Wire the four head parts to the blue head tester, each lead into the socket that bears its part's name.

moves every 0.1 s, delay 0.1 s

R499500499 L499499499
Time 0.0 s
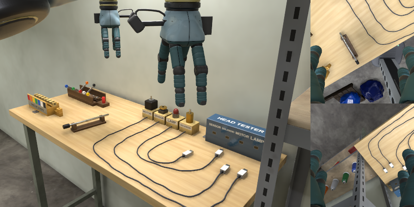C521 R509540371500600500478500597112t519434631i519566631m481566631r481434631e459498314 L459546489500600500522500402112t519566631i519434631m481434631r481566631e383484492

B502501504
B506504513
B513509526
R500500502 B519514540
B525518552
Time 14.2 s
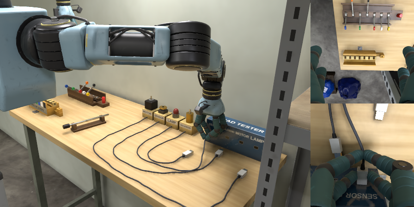C521 R543611459501600499421502561005t519489630i519510629m481515630r481484630e514526393 L397546570500600500576500435112t519566631i519434631m481434631r481566631e334484526

R498484491t500493501i500509501
R500483486t500499500i500503500m500502500r500498500
R506488473500501500500i500499500r500501500
R512493459i500499500m500499500
R518498446500502500500t500501500r500501500
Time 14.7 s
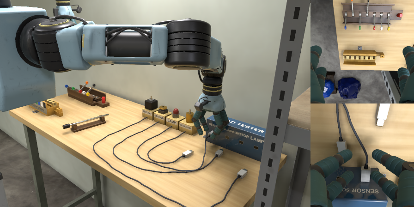C521 R543606453501600499421502562026t519479631i519521631m481521631r481479631e513525385 L397546570500600500576500435112t519566631i519434631m481434631r481566631e334484526

R520500438501502501500
R522501434501503501500
R521501434
R519501441500503500500
R516501450
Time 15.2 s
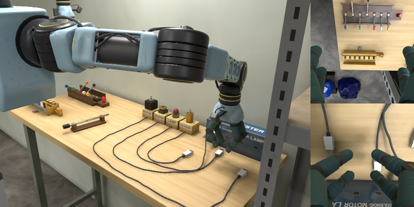C521 R552606429500600501423500564025t519479631i519521631m481520631r481479631e507527369 L397546570500600500576500435112t519566631i519434631m481434631r481566631e334484526

R512500462
R509500472
R505499483
hold
hold
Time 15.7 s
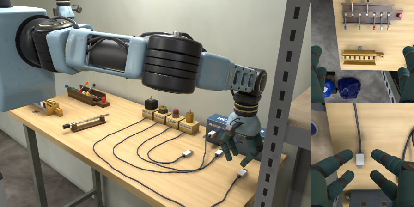C521 R557606415500600501424500565025t519479631i519521631m481520631r481479631e504528364 L397546570500600500576500435112t519566631i519434631m481434631r481566631e334484526

hold
hold
R499507500500501500500
R499516500500502500500
R499526500
R499531501500502500500
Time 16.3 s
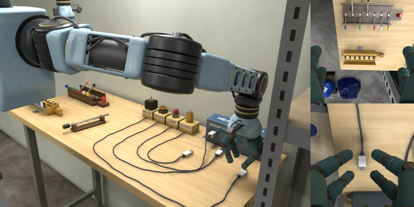C521 R557609415500600500425500566025t519479631i519521631m481520631r481479631e505529365 L397546570500600500576500435112t519566631i519434631m481434631r481566631e334484526

R499529501
R499524500e508500511
R499518499
R499512500
R499507499
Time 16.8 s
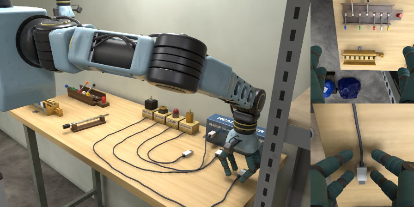C521 R557619415500600500426500567025t519479631i519521631m481520631r481479631e507529369 L397546570500600500576500435112t519566631i519434631m481434631r481566631e334484526

hold
hold
hold
R499500499t500505500i500496500m500495500r500505500
R499499500
Ri500495500m500495500
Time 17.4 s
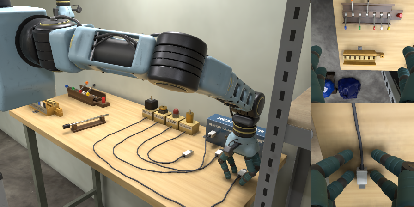C521 R557621415500600500426500567022t519481631i519519631m481519631r481481631e507529369 L397546570500600500576500435112t519566631i519434631m481434631r481566631e334484526

R499499500t500505500i500495500m500495500r500505500
Rt500505500i500496500m500495500r500505500
Rt500505500i500496500m500499500r500499500
Rt500505500i500496500r500499500
Rt500505500i500496500m500500499
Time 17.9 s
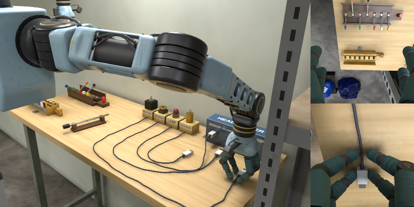C521 R557620416500600500426500567008t519489631i519513631m481515632r481484632e507529369 L397546570500600500576500435112t519566631i519434631m481434631r481566631e334484526

Rt500505500i500496500
Rt500505500i500495500
Rt500505500
Rt500506500i500495500
Ri500494499
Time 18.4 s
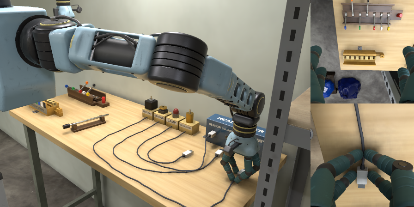C521 R557620415500600500426500567000t519494632i519510632m481516631r481483631e507529369 L397546570500600500576500435112t519566631i519434631m481434631r481566631e334484526

Rt500504499i500492499
R499496501t500510495i500486494m500489496r500512496
R499491502t500523486i500467479m500470484r500532483
R500484504t500534475i500455460m500457468r500544467
R499480508t500536471i500453454m500455462r500545462
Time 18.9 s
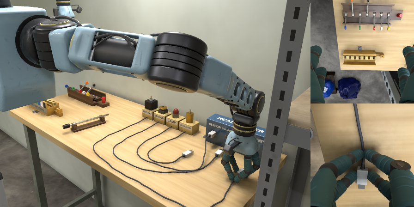C521 R557619416500600500426500567000t519495632i519509633m481514630r481487631e507529369 L397546570500600500576500435112t519566631i519434631m481434631r481566631e334484526

R499480519i500453455
R500483530t499533474i500455457
R500488540m500456463
R501491544
R500494539500499500500
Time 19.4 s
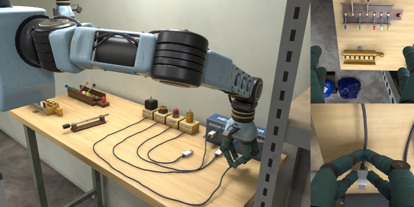C521 R557612426500600500426500567000t519498631i519507631m481513630r481487630e510527375 L397546570500600500576500435112t519566631i519434631m481434631r481566631e334484526

R499496531
R499497522
R499497516
hold
R499499505
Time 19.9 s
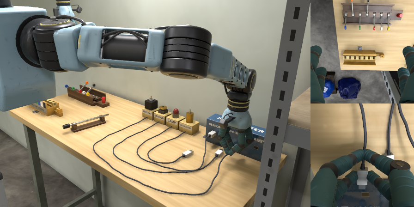C521 R557611437500600500425500567000t519498631i519507631m481513630r481487630e512527382 L397546570500600500576500435112t519566631i519434631m481434631r481566631e334484526

hold
hold
hold
R502499502500498500500
R505499504500497500500
R506499506
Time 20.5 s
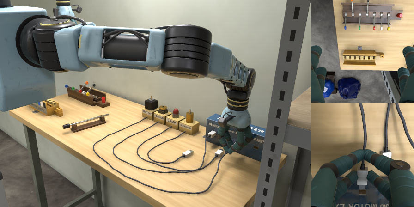C521 R558611438500600500425500566000t519498631i519507631m481513630r481487630e512527383 L397546570500600500576500435112t519566631i519434631m481434631r481566631e334484526

R506499506
R505499506500499499500
R506499507
R506499508t500532474
R507498508
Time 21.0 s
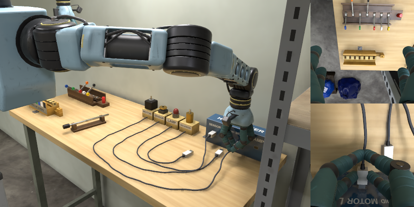C521 R560611441500600500423500564000t519498631i519507631m481513630r481487630e513528387 L397546570500600500576500435112t519566631i519434631m481434631r481566631e334484526

R508498509
R509498510
hold
hold
hold
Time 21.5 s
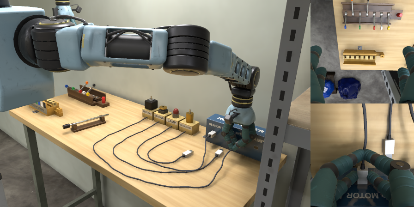C521 R562611442500600499423500564000t519498631i519507631m481513630r481487630e514528391 L397546569500600500576500435112t519566631i519434631m481434631r481566631e335484526

hold
hold
R501499502
R499499499
R498499498
hold
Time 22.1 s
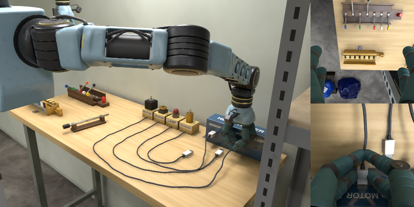C521 R562611442500600499423500564000t519498631i519507631m481513630r481487630e514528390 L397546570500600500576500435112t519566631i519434631m481434631r481566631e335484526

hold
hold
R499499500500500500500
hold
hold
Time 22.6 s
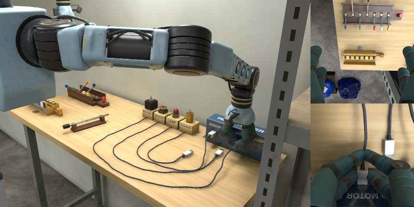C521 R562611442500600500423500564000t519498631i519507631m481513630r481487630e514528389 L397546570500600500576500435112t519566631i519434631m481434631r481566631e334484526

hold
R498499499t500528478i500458463m500458468r500541468
R498499498t500512491i500476483m500474485r500526485
R497499498t500490499i500503497m500498498r500502498
Rt500482501i500514500m500507501r500493501
R497495497t499481501i500516501m500508501r500492501
R496491496t500488501i500512502m500508501r500493501
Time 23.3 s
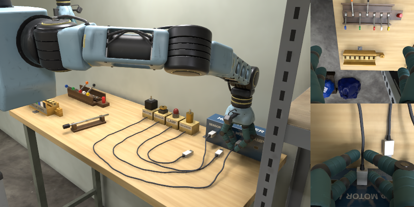C521 R561611442500600500423500564017t519482631i519516630m481518631r481482631e513528388 L397546570500600500576500435112t519566631i519434631m481434631r481566631e334484526

R495486497t500497500m500504500r500496500
R492484498i500501500m500501500r500499500
R483487500m500499500r500501500e497492490
R473491502500501500500
R467496504
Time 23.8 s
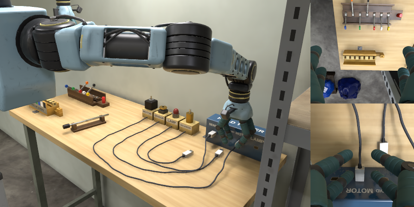C521 R557606441501600500423501564025t519479631i519520631m481521631r481479631e512525384 L397546570500600500576500435112t519566631i519434631m481434631r481566631e334484526

R466499505500502500500
R471500504
R478500504
R486500502
hold
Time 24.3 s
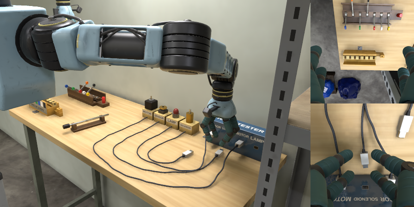C521 R546606443501600500425501566025t519479631i519520631m481521631r481479631e511525380 L397546570500600500576500435112t519566631i519434631m481434631r481566631e334484526

hold
hold
hold
R500507499501498500500
R501515499501495500500
R501525499500493500500
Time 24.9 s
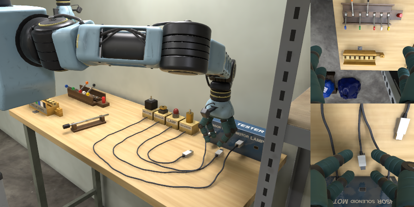C521 R546608443500600500423500564025t519479631i519520631m481521631r481479631e511525380 L397546570500600500576500435112t519566631i519434631m481434631r481566631e334484526

R501531499500492500500
R500530499500494500500
R500525499
R499518499
R499512499
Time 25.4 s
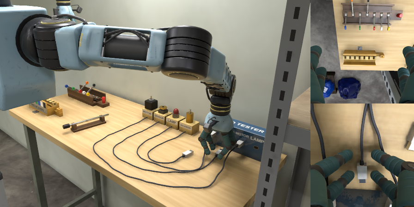C521 R546619443500600500419500559025t519479631i519520631m481521631r481479631e512528384 L397546570500600500576500435112t519566631i519434631m481434631r481566631e334484526

R499507500
hold
hold
hold
R499500499t500504500i500495500m500495500r500506500
R499499499
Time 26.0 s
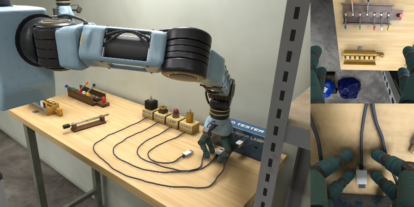C521 R546620443500600500419500559023t519480631i519520631m481520631r481480631e513529384 L397546570500600500576500435112t519566631i519434631m481434631r481566631e334484526

Rt500505500m500495500
Rt500505500i500495500m500495500r500506500
Ri500496500m500495500r500506500
Rt500505500i500496500m500499500r500501499
Rt500505500i500495500r500501499
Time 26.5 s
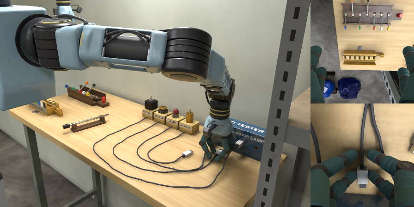C521 R546620443500600500419500559009t519487631i519513631m481515632r481485632e513529384 L397546570500600500576500435112t519566631i519434631m481434631r481566631e334484526

Rt500505500m500500499
Rt500505500i500495500
Rt500505500i500495500
Rt500505500i500495500
Rt500506500i500494500
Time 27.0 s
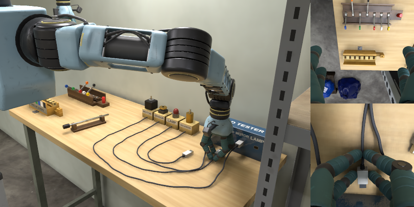C521 R546620443500600500419500558000t519493632i519509632m481516631r481485631e513529384 L397546570500600500576500435112t519566631i519434631m481434631r481566631e334484526

Rt500507499i500493499
R499500499t500509496i500487494m500488496r500512496
R499496499t500523486i500467478m500468483r500532482
R499490499t500533475i500454460m500455467r500545466
R500480499t500536472i500452454m500454461r500546460
